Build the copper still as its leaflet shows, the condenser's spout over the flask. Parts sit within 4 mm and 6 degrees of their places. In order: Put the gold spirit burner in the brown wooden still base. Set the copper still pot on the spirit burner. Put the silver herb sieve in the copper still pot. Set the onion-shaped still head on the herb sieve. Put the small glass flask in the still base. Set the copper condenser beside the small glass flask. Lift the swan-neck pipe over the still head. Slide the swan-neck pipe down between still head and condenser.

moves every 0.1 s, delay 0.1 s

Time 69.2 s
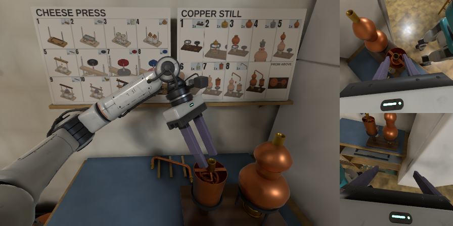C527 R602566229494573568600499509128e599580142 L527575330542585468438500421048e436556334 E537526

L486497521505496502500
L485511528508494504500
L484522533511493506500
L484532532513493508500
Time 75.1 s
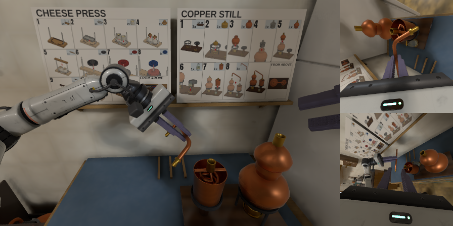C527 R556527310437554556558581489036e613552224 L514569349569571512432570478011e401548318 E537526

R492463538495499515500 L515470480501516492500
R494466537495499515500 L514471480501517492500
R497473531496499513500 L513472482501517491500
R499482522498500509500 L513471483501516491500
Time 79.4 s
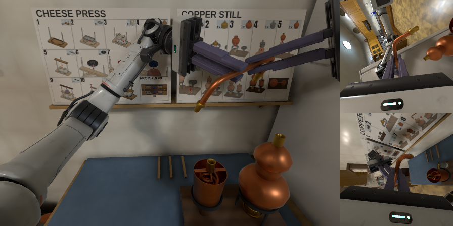C527 R542514336421539547534592480011e593537247 L536516325568527432500593536024e447548336 E537526

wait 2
L499499501
L494498506
L489496511
L484493516
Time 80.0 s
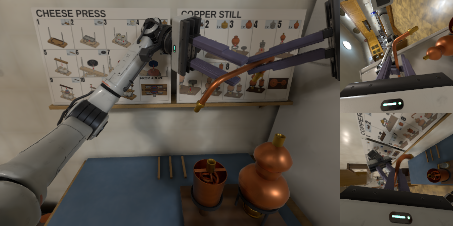C527 R542514336421539547534592480011e593537247 L535515326568527432500593536035e446548336 E537526

L482493517
L485494515
L490496511
L495498505
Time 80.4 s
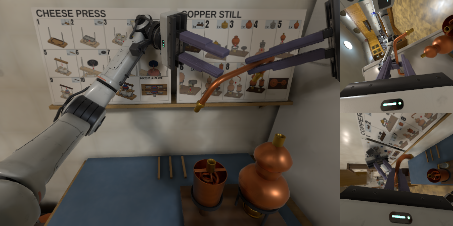C527 R542514336421539547534592480011e593537247 L528512333568526432500593536035e446544336 E537526

hold
hold
L500500500
R502503500499503498500 L497499503500498501500
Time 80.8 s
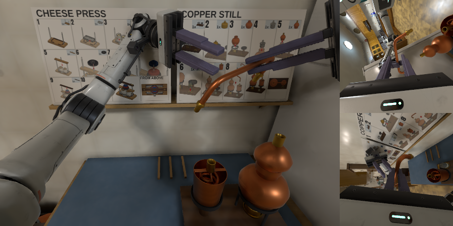C527 R542514336421539547534592480011e593537247 L526512335568527432500593537035e446543336 E537526

R504508500497506497500 L493498505499495503500
R505512499495509496500 L492498504498492505500e481498498
R506514500493512494500 L492499503498489507500
R508514500492513493500 L493502503498486508500
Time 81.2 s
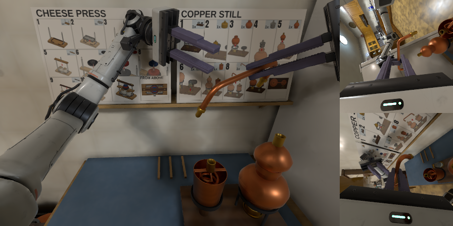C527 R544518336429546553536589471011e596538245 L524511336573529438492594534035e441543335 E537526

R509513499492513493500 L493506504498485509500
R509513499492513493500 L493510506498485509500
R509513499492513493500 L493514508498485509500
R509515499493513493500 L493517509498485509500
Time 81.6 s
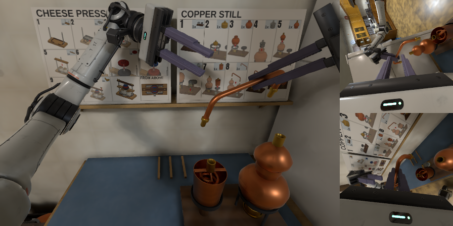C527 R548524336447560560538580454011e599536243 L521514338580538454472592527035e430543333 E537526

R509519498493513492500 L493519509498486509500
R510523497492513493500 L493522510498486509500
R510528496493512494500 L493524512498485509500
R509531497494510495500 L492526514498485509500
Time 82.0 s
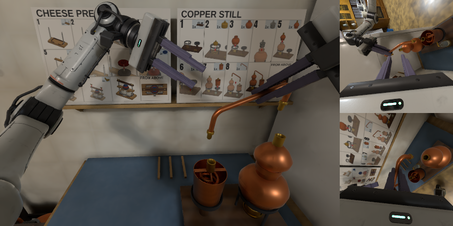C527 R552533335466571561535570438011e600533241 L517523343583548471454588516035e420544330 E537526

R507530497496507496500 L492528514498485509500
R504526498498504498500 L491531516498485509500
R501520499 L491533517498485509500
R500511500499500500500 L491534517498486508500
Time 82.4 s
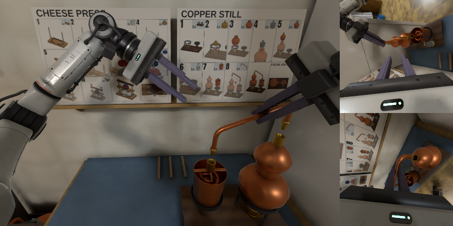C527 R554546334475575561532566432011e602537239 L514536349580559488441581501035e412545326 E537526

R500503500 L491533517498487508500
L492527514498489506500
L495520510499492504500
L497511505
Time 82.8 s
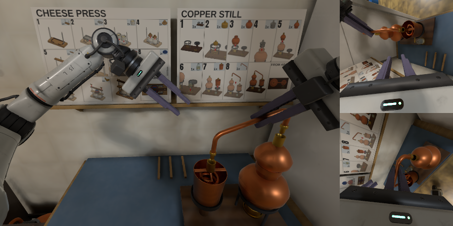C527 R554548334475576560532565431011e602538239 L510549356575567500434574487035e407546323 E537526

L499503501500499501500
hold
hold
hold
R499501499
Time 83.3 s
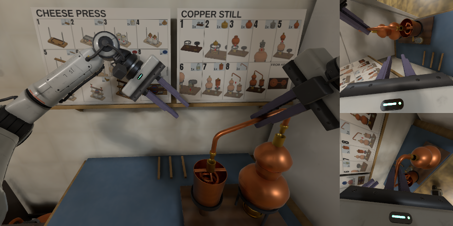C527 R554547334475576560532565431011e602538239 L510551357574568502433573485035e406546322 E537526

R499503498
R499504498
R500505499
R500505500
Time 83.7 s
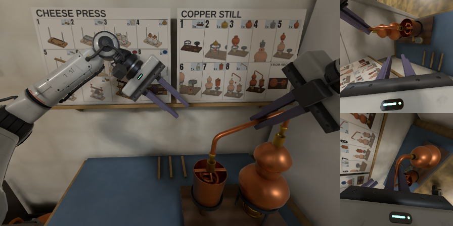C527 R554549333475576560532565431011e603539239 L510551357574568502433573485035e406546323 E537526

R500505500
R500505500
R500505500
R500505500
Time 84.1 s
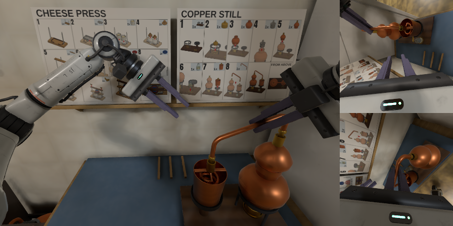C527 R554551333475576560532565431011e603540238 L510551357574568502433573485035e406546322 E537526

R500505500
R500505500
R500505500
hold
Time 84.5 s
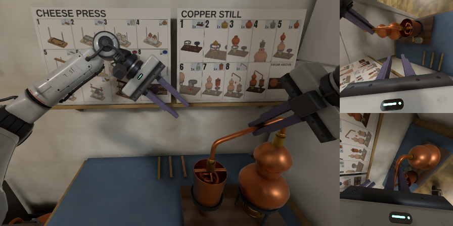C527 R554553333475576560532565431011e604542238 L510551357574568502433573485035e406546322 E537526

R500501500500500499525
R500500500
hold
hold
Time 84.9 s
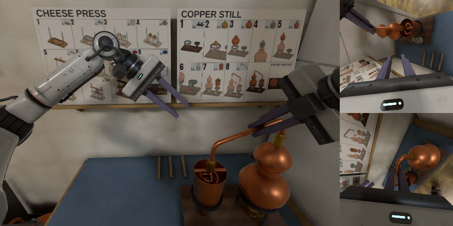C527 R554554333476576560533565431011e604542238 L510551357574568502433573485035e406546323 E537526

hold
hold
hold
hold
R502492493e501500499
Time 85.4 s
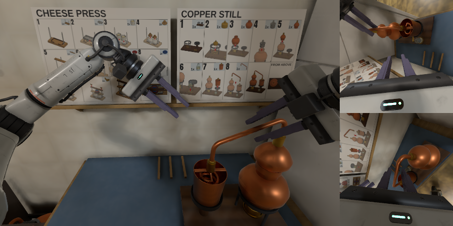C527 R554554333476576560533565431036e604542238 L510551357574568502433573485035e406546323 E537526

R505483486
R508477481 L500500500
R508475477
R507474471
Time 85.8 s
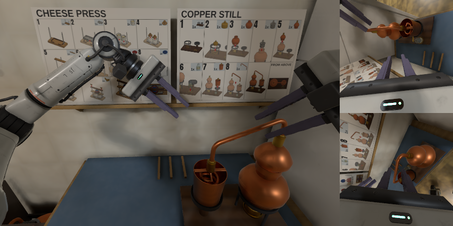C527 R556546327476576561533565431036e605540236 L510551357574568502433573485035e406546323 E537526

R507473466
R506474464
R506475465
R505481472
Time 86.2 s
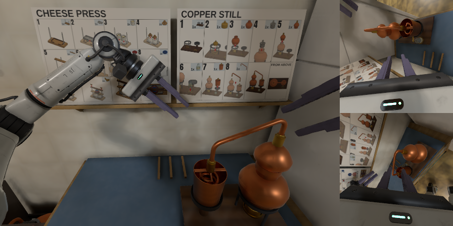C527 R559535312476576561533565432036e610535229 L510551357574568502433573485035e406546323 E537526

R503487480
R501494490
hold
hold
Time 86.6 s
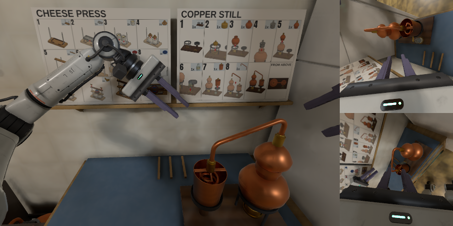C527 R561530305476576560533565431036e612532225 L510551357574568502433573485035e406546323 E537526

hold
hold
hold
hold
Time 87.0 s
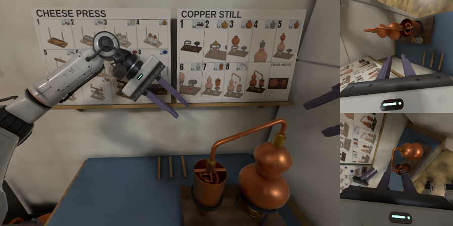C527 R561530305476576560533565431036e612532225 L510551357574568502433573485035e406546323 E537526

hold
hold
hold
hold
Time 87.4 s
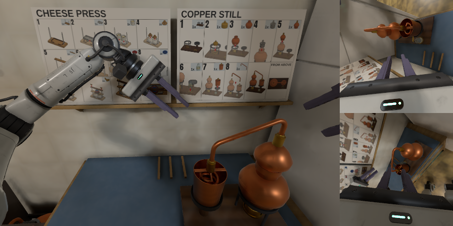C527 R560530305476576560533565431036e612532225 L510551357574568502433573485035e406546323 E537526

done
